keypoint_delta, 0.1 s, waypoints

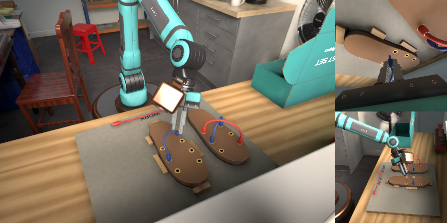R 30 449 477, -13 86 -49, 97 1 -24, 12. Camera 533, 0 62 78, 100 0 0

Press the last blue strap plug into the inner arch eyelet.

R525533532495443432472442438
